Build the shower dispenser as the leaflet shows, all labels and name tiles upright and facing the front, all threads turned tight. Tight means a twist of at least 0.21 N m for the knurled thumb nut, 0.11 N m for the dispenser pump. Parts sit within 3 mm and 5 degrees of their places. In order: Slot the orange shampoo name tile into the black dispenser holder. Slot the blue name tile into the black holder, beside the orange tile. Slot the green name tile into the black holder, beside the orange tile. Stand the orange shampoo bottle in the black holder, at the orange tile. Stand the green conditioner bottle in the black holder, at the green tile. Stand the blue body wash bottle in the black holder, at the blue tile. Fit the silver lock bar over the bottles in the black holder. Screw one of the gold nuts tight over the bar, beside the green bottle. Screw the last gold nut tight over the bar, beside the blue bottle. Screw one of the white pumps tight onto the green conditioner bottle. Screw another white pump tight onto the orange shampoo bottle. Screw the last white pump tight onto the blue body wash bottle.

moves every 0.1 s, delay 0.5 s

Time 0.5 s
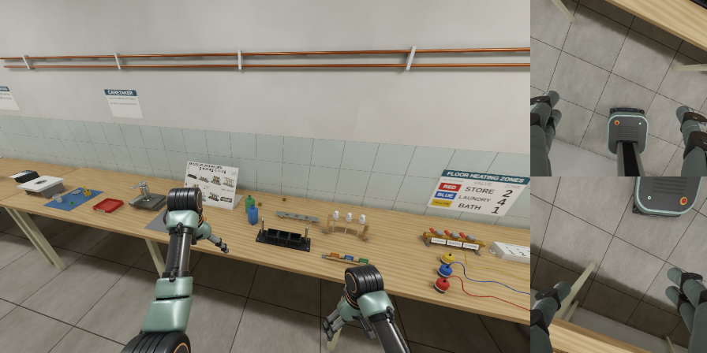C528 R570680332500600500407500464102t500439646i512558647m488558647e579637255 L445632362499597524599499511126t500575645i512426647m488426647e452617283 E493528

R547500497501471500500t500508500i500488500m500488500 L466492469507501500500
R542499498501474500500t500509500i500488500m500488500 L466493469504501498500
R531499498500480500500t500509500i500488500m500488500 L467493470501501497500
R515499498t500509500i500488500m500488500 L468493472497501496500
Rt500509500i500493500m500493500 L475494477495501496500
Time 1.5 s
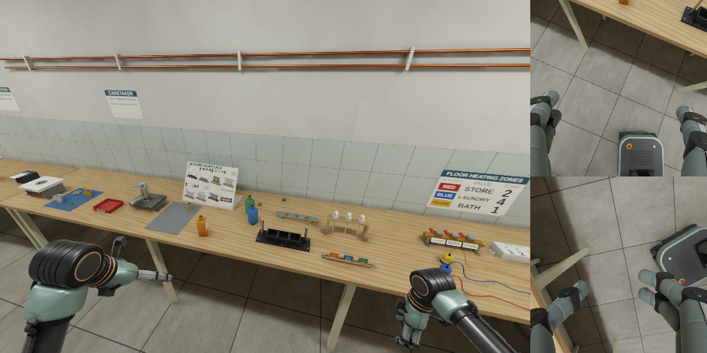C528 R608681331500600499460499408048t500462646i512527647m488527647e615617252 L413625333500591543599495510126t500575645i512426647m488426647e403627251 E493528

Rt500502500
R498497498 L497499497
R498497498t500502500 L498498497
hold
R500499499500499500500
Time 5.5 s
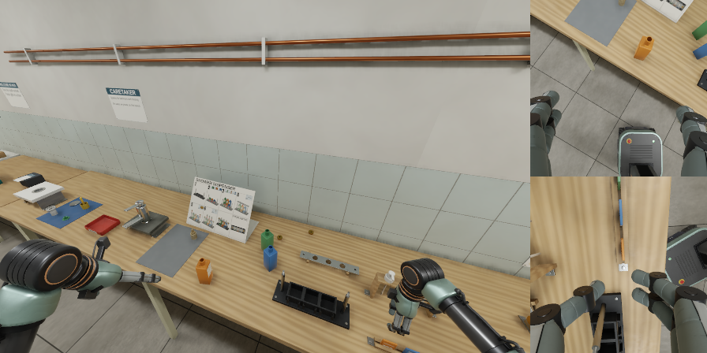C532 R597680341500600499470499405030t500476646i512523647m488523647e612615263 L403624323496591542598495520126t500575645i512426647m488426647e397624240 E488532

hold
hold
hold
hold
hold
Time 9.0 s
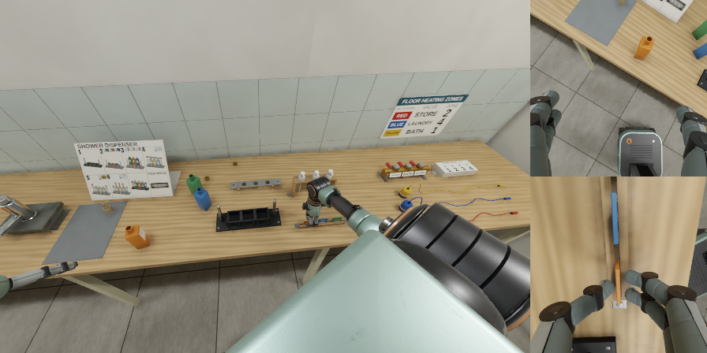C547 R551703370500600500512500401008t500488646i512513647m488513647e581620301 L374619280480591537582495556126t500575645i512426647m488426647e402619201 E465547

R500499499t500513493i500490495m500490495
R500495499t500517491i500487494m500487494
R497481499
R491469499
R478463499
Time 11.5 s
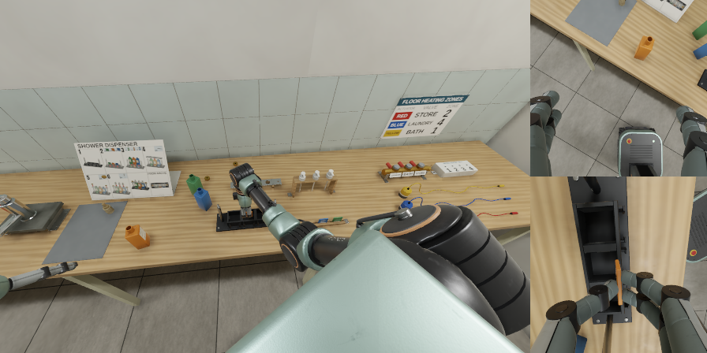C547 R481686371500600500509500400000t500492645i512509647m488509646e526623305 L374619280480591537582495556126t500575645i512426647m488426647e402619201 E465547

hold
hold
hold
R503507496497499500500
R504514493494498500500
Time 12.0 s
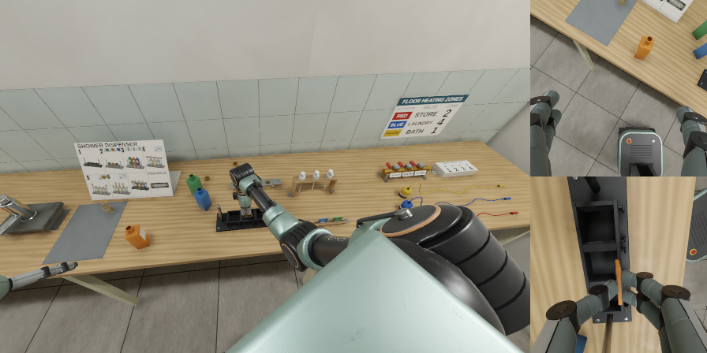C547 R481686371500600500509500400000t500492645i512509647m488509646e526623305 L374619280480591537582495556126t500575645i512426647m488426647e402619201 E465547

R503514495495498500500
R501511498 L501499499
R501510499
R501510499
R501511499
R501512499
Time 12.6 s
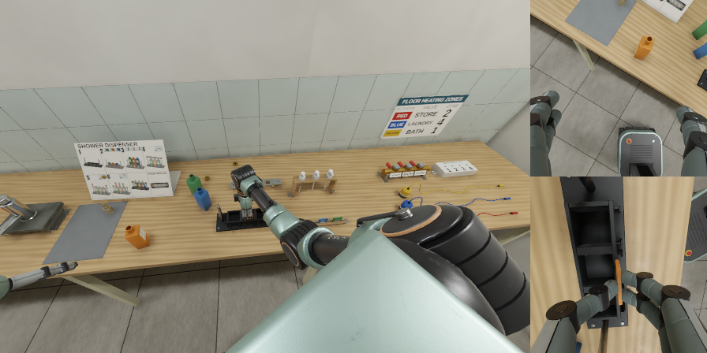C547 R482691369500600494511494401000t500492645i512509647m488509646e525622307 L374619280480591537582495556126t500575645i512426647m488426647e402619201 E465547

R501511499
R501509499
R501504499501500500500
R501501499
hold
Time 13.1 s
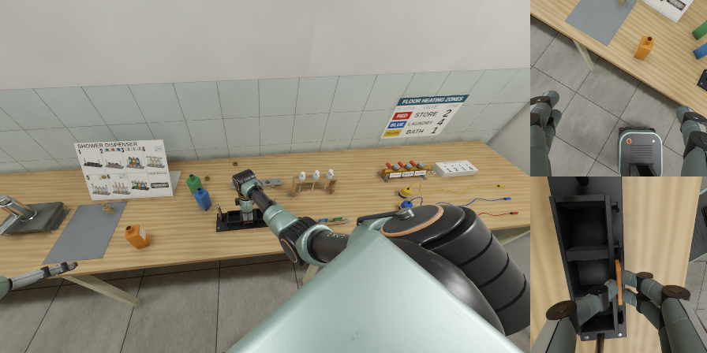C547 R482697369500600493512493401000t500492645i512509647m488509646e524622308 L374619280480591537582495556126t500575645i512426647m488426647e402619201 E465547

hold
Rt500511495i500490496m500490496
Rt500504499i500497499m500497499
Rt500499500i500501500m500501500
R502499499t500498500i500502500m500502500
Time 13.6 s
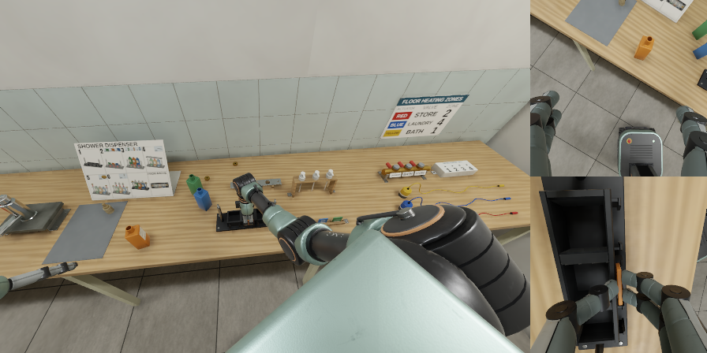C547 R481700369500600494512494401000t500493645i512509647m488509646e524621308 L374619280480591537582495556126t500575645i512426647m488426647e402619201 E465547

R509490497t500496500i500503500m500503500
R519479495t500495500i500503500m500504500
R533479490t500491500i500505500m500506500
R544484486501500500500t500493500
R549488485
R551490487m500501500
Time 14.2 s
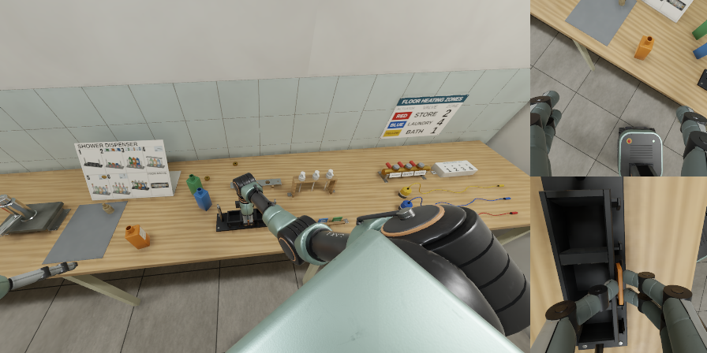C547 R482699369500600494512494401004t500491645i512512647m488511647e526622307 L374619280480591537582495556126t500575645i512426647m488426647e402619201 E465547

R550492490500500500500
R550494493501500500500
R551496496
R551497499501500500500
R552499503
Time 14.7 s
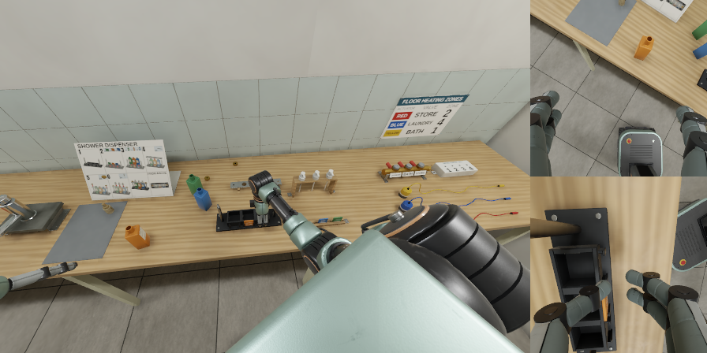C547 R502691363500600496511496401017t500482645i512516647m488517647e548630298 L374619280480591537583495556126t500575645i512426647m488426647e402619201 E465547

R550501506
R551503510501500500500
R549504513
R548504515501500500500
R547504516
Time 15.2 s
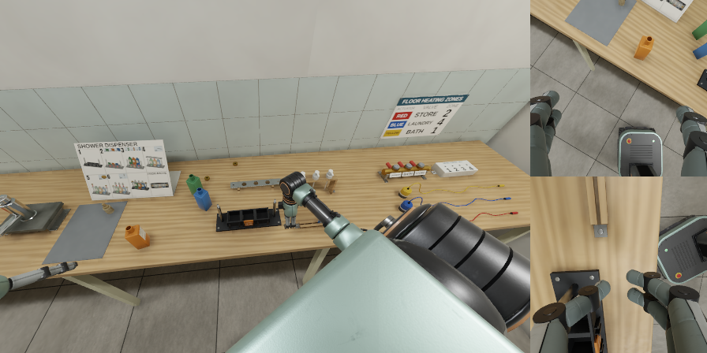C547 R532688361500600498512498401018t500482645i512517647m488517647e577624297 L374619280480591537583495556126t500575645i512426647m488426647e402619201 E465547

R542504514501500500500
R535503512
R521502506501500500500
R506500501
hold
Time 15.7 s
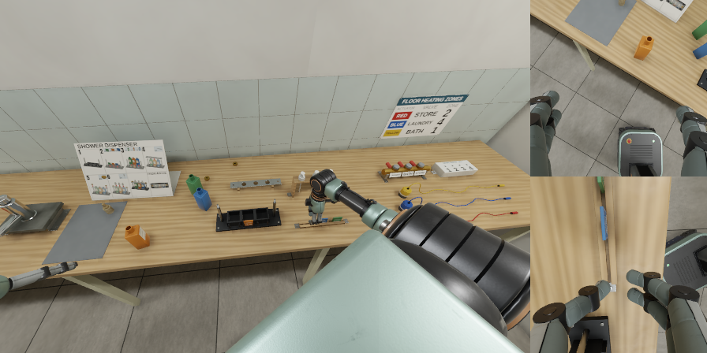C547 R557691368500600499512499401018t500482645i512517647m488517647e595610302 L374619280480591537583495556126t500575645i512426647m488426647e401619201 E465547

hold
hold
hold
R499499498
R499499497
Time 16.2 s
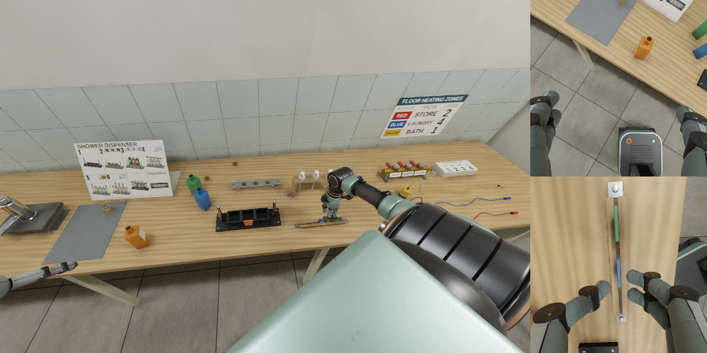C547 R569692373500600500511500401018t500482645i512517647m488517647e598606303 L374619280480591537582495556126t500575645i512426647m488426647e401619201 E465547

hold
hold
hold
R500510500
R500521500
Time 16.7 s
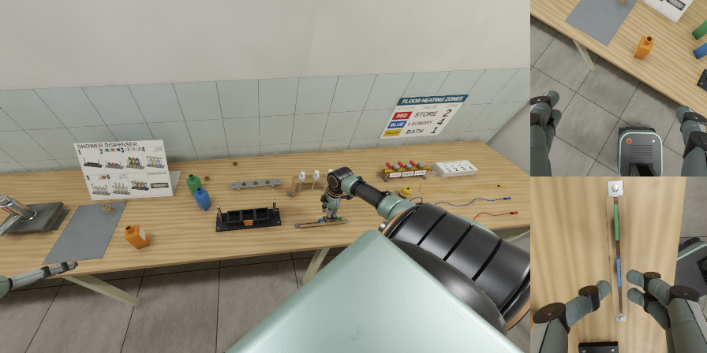C547 R568692372500600500512500401018t500482645i512517647m488517647e598606303 L374619280480591537582495556126t500575645i512426647m488426647e401619201 E465547

R500524500500501500500
R500521500
R500513499501500500500
hold
hold
hold
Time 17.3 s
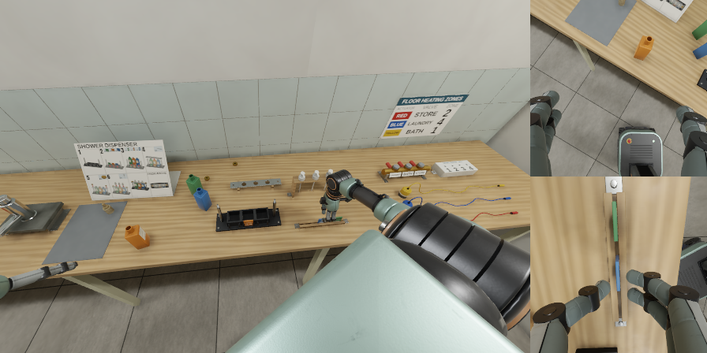C547 R569700372500600499511499401018t500482645i512517647m488517647e592611303 L374619280480591537582495556126t500575645i512426647m488426647e401619201 E465547

hold
hold
hold
R500498500
hold
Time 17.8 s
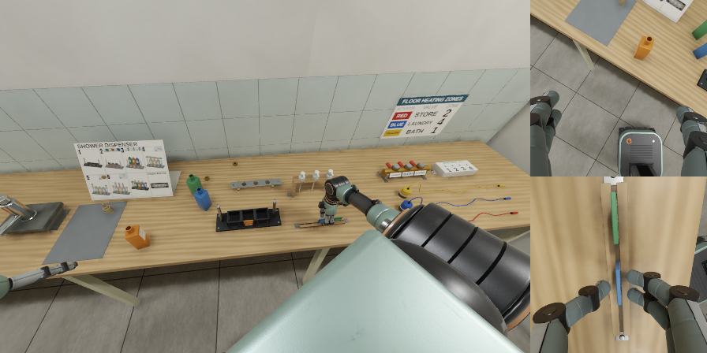C547 R569703372500600500511500401018t500482645i512517647m488517647e590613302 L374619280480591537582495556126t500575645i512426647m488426647e401619201 E465547

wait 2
Rt500504501i500494500m500494500
hold
Rt500505500i500494499
Rt500506500i500494500m500494500
Rt500506500i500494500m500494500
Rt500505500i500495500m500494500
Rt500502499i500498499m500498499
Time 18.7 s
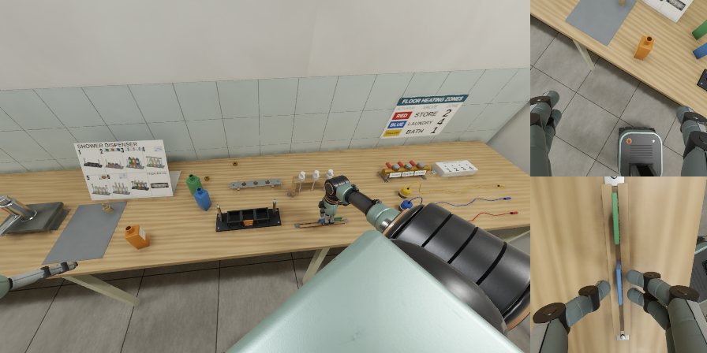C547 R569703373500600500511500401014t500483646i512515647m488515647e590613302 L374619280480591537582495556126t500575645i512426647m488426647e401619201 E465547

Rt500507496i500495497m500495497
R500498499t500513493i500490495m500490495
R500494498t500516492i500487494m500488494
R497483496
R492472491
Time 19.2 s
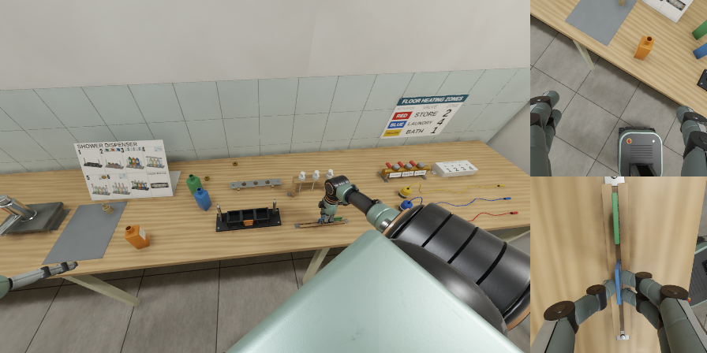C547 R569703373500600500511500401002t500489646i512508647m488509648e590613302 L374619280480591537582495556126t500575645i512426647m488426647e401619201 E465547

R480471481
R467477473
R457485477
R451491486
R448496494
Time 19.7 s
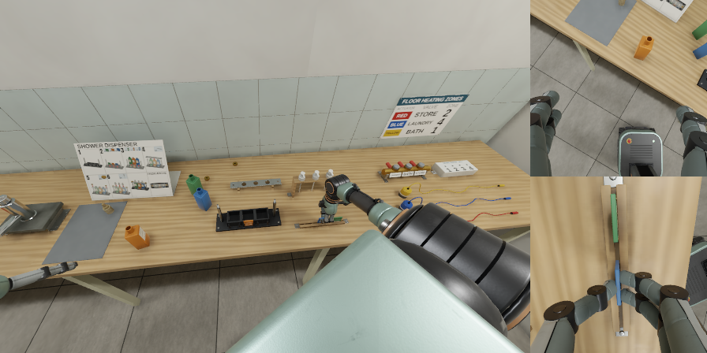C547 R567698372500600500511500401000t500491645i512508646m488508646e595609301 L374619280480591537582495556126t500575645i512426647m488426647e401619201 E465547

R446498497
R446499497
R446499497
R447499498
R448499500
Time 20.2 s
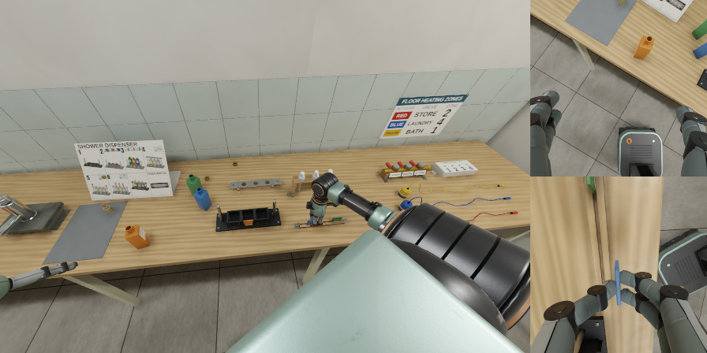C547 R547689362500600501511501401000t500491645i512508646m488508646e588617297 L374619280480591537582495556126t500575645i512426647m488426647e401619202 E465547

R453499507
R459499515
R466499520
R474499520
R486499512
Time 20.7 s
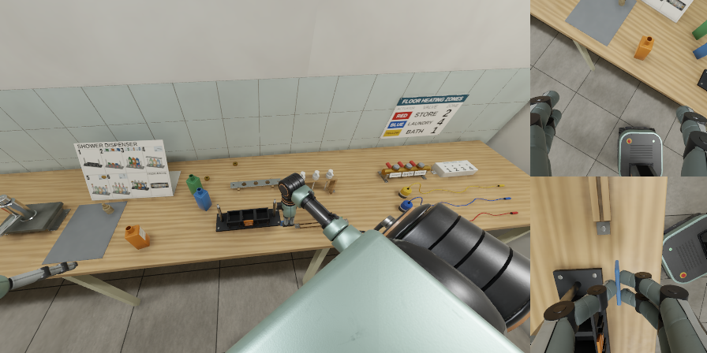C547 R517689361500600500511500401000t500491645i512508646m488508646e558630295 L374619280480591537582495556126t500575645i512426647m488426647e402619201 E465547

hold
hold
hold
hold
hold
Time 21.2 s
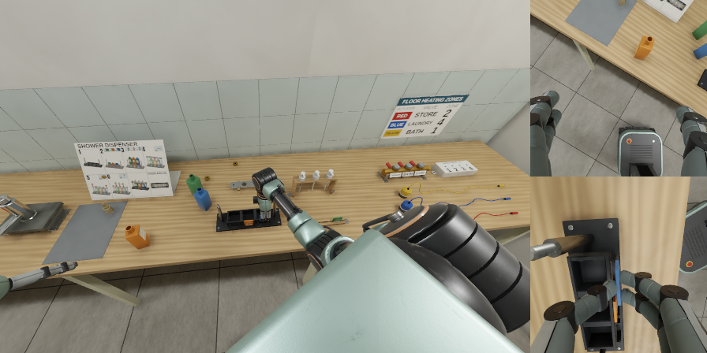C547 R498689370500600500511500401000t500491645i512508646m488508646e540627302 L374619280480591537582495556126t500575645i512426647m488426647e402619201 E465547

R501500501
hold
hold
hold
R502503499499500500500
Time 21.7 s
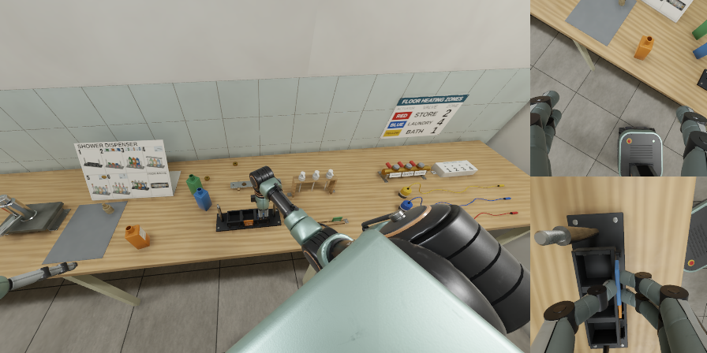C547 R498689370500600500511500401000t500491645i512508646m488508646e540627303 L374619280480591537582495556126t500575645i512426647m488426647e402619201 E465547

R502507499498501499500
R501509499
R500509499
R500509499
R501510499
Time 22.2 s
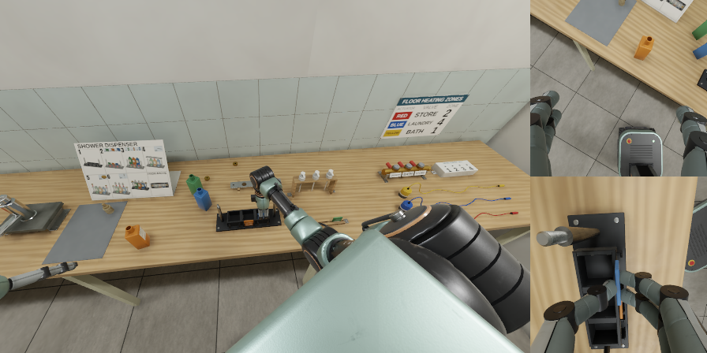C547 R498691371500600499511499401000t500491645i512508646m488508646e540627303 L374619280480591537582495556126t500575645i512426647m488426647e402619201 E465547

R501510499
R501510499
R501509499
R501507499
hold
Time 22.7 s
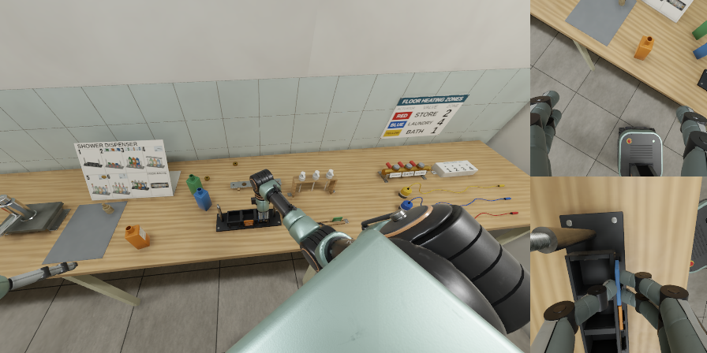C547 R498696370501600498510498401000t500491645i512508646m488508646e539627304 L374619280480591537582495556126t500575645i512426647m488426647e402619201 E465547

R501500499
hold
hold
hold
hold
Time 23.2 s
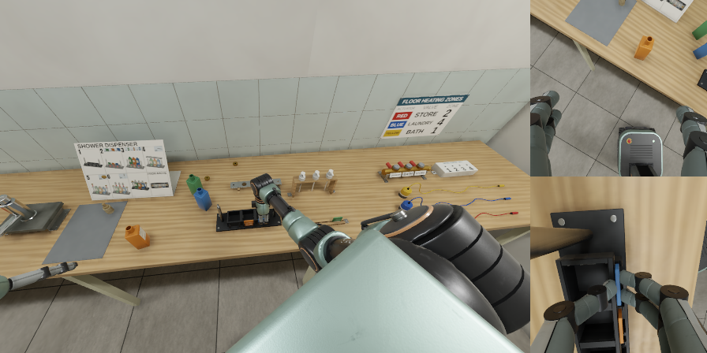C547 R498700370501600498510498401000t500491645i512508646m488508646e538626304 L374619280480591537582495556126t500575645i512426647m488426647e402619201 E465547

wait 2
Rt500508497i500493497m500494498
Rt500501500i500499500m500499500
Rt500498500i500502500m500502500
R501497498500501500500t500497500i500503500m500503500
R501485493500506500500t500496499i500504499m500504499
R503473486500515500500t500493500i500507500m500507500
R510472478500529500500
R518477475501541500500t500496500i500505500
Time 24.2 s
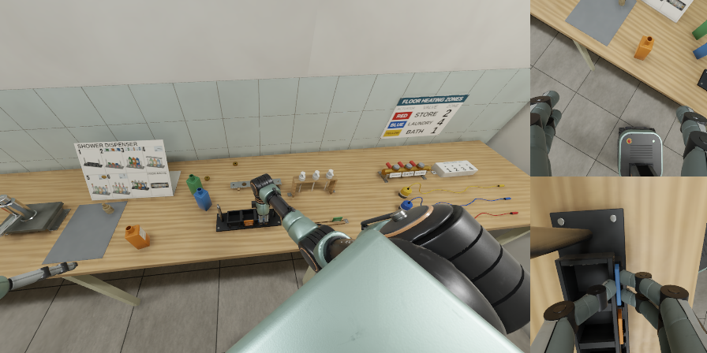C547 R498700370501600498510498401002t500489646i512509647m488509647e538627304 L374619280480591537582495556126t500575645i512426647m488426647e402619201 E465547

R533487484501545499500t500499500
R546495495500546499500m500501500
R552499501500546500500
R551500503500545500500
R552500502500546500500
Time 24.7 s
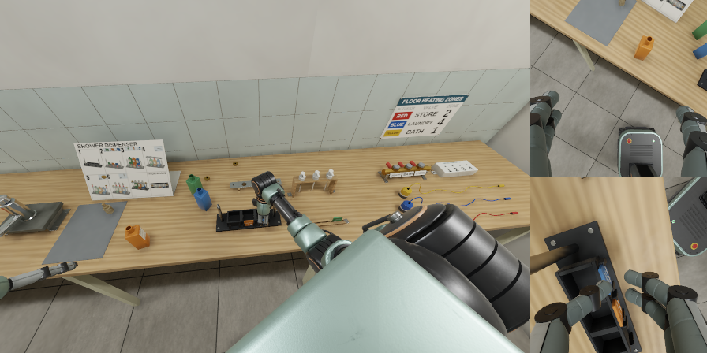C547 R504689361500600500461500408017t500482645i512516647m488516647e546630296 L374619280480591537582495556126t500575645i512426647m488426647e402619201 E465547

R552499501500546500500
R552499501500545500500
R552499502501546500500
R551500503501546500500
R550501505500546500500
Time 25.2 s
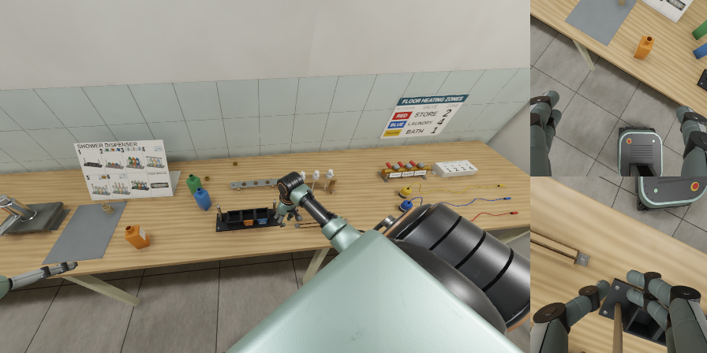C547 R528688361501600499408500461018t500482645i512517646m488517647e572625296 L374619280480591537583495556126t500575645i512426647m488426647e402619201 E465547

R550502508500546500500
R550503512500546500500
R548504515500545500500
R546505517501544500500
R541505516501540500500
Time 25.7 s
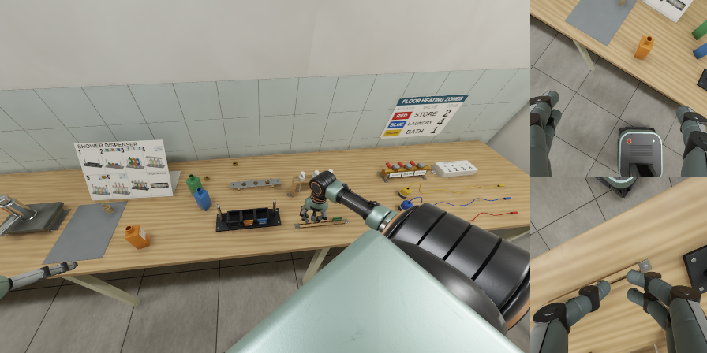C547 R556689364500600499410500544018t500482645i512517646m488517647e597609299 L374619280480591537583495556126t500575645i512426647m488426647e401619201 E465547

R534504513500533500500
R520501508500520499500
hold
R500499498
hold
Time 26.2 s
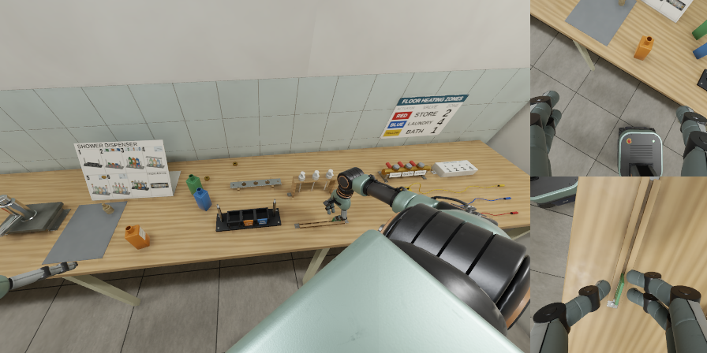C547 R581692372499600500472500596018t500482645i512517646m488517647e604598304 L374619280480591537583495556126t500575645i512426647m488426647e401619201 E465547

hold
hold
hold
R499499499
hold
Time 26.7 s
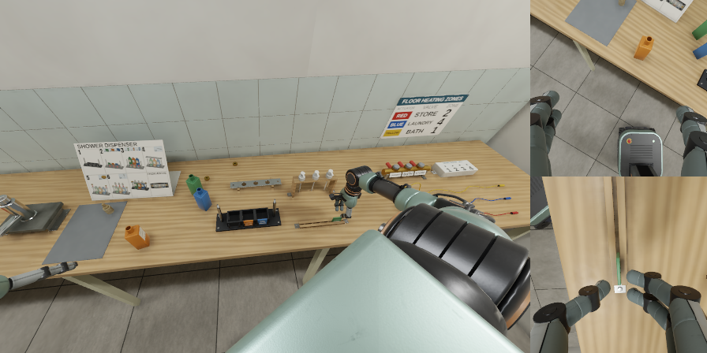C547 R586692374500600500489500599018t500482645i512517646m488517647e603598305 L374619280480591537582495556126t500575645i512426647m488426647e401619201 E465547

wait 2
R500509499
R500520499
R499525499501501501500
R499522499
R500512499
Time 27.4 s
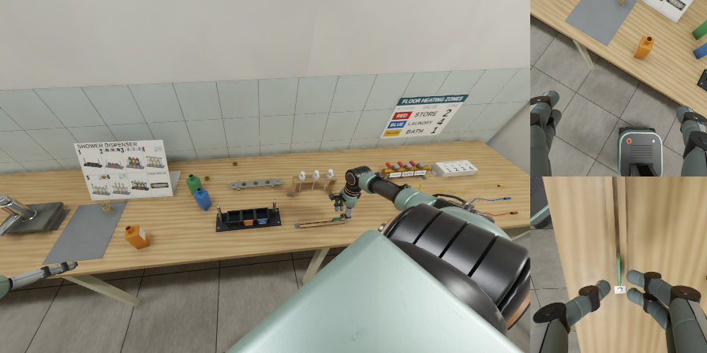C547 R586692374500600500489500599018t500482645i512517646m488517647e603598305 L374619280480591537582495556126t500575645i512426647m488426647e401619201 E465547

R500503499
hold
hold
hold
R500499499t500504500i500496500m500496500
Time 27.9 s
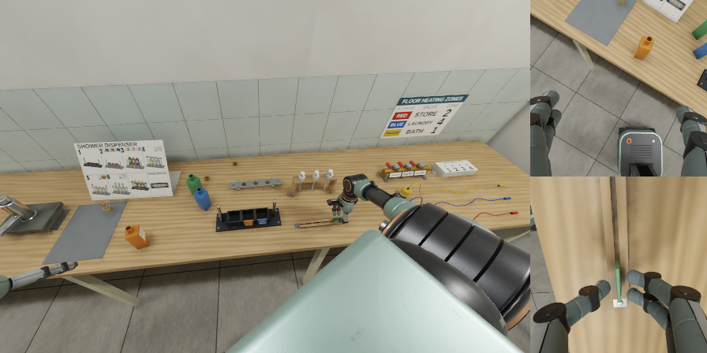C547 R586703374499600500490500599018t500482645i512517646m488517647e596607304 L374619280480591537582495556126t500575645i512426647m488426647e401619201 E465547

Rm500495500
Rt500505500i500496500m500495500
Rt500505500i500495500m500495500
Rt500504500m500495500
Rt500505500i500495500m500495500
Rt500505500i500495500m500494500
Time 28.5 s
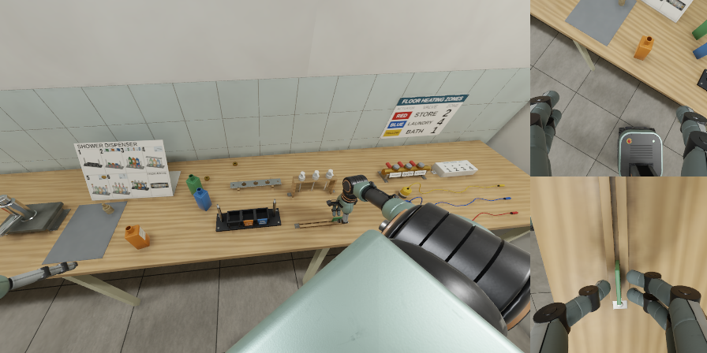C547 R586703374499600500490499599015t500484645i512516646m488515647e596607304 L374619280480591537582495556126t500575645i512426647m488426647e401619201 E465547

Rt500499500i500495500m500499500
R500498499t500503498i500498499m500496498
R499494499t500510495i500494497m500492496
R496482499t500517492i500491495m500488494
R489470498t500517492i500489495
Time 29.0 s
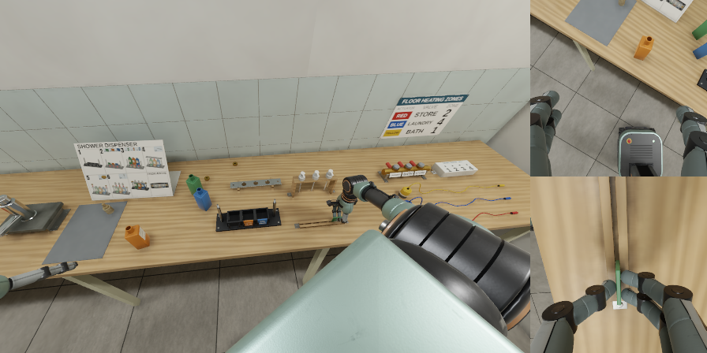C547 R586703374499600500490499599003t500490646i512510647m488509647e596607304 L374619280480591537582495556126t500575645i512426647m488426647e401619201 E465547

R473467496m500488495
R460471495
R454472496
R453472497
R453473497
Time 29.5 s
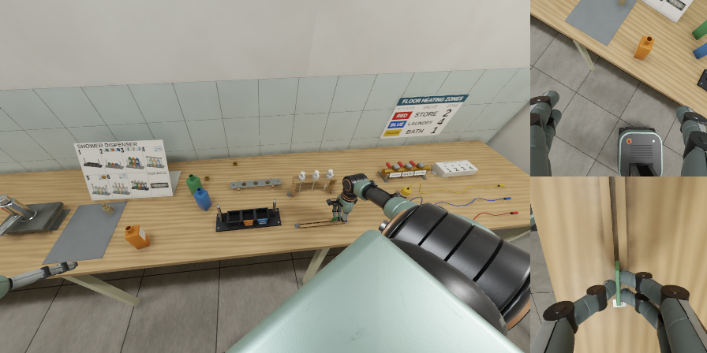C547 R583696374499600501490499599000t500491645i512508646m488508647e600602304 L374619280480591537582495556126t500575645i512426647m488426647e401619201 E465547

R452473496
R453476496
R451480495
R448486495
R448492496
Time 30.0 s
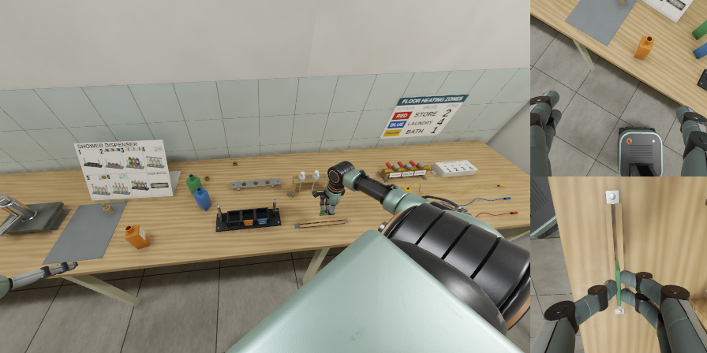C547 R562682373500600501490499599000t500491645i512508646m488508647e599603305 L374619280480591537582495556126t500575645i512426647m488426647e402619201 E465547

R445496496
R447499496
R448501495500499499500
R448505495
R449509496500500500500
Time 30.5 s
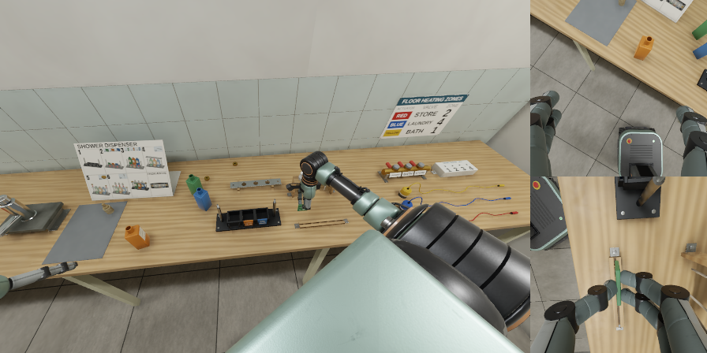C547 R535672371499600501490499599000t500491645i512508646m488508647e578618306 L374619280480591537582495556126t500575645i512426647m488426647e401619201 E465547

R449514496
R450517496
R452519496
R451520496
R453519496
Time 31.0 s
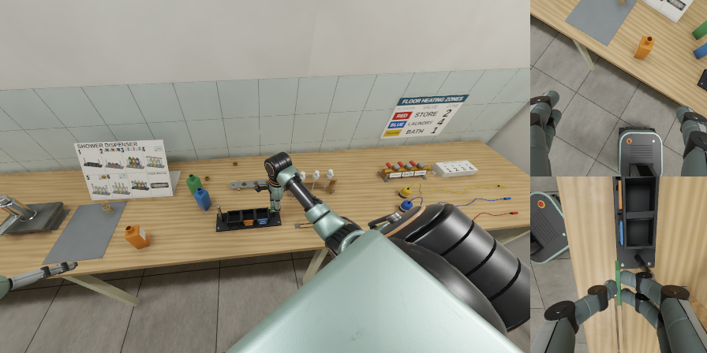C547 R506674369500600500489500599000t500491645i512508646m488508647e546627303 L374619280480591537582495556126t500575645i512426647m488426647e402619201 E465547

R456517496
R463514497
R479508498
hold
hold
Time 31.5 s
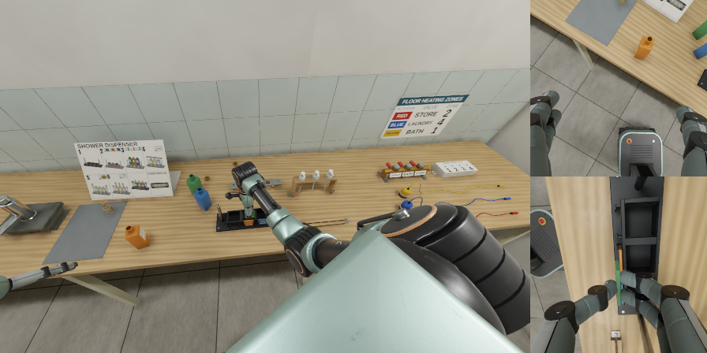C547 R475685367501600500489501599000t500491645i512508646m488508647e522623303 L374619280480591537582495556126t500575645i512426647m488426647e402619201 E465547

hold
hold
hold
R502499501
hold
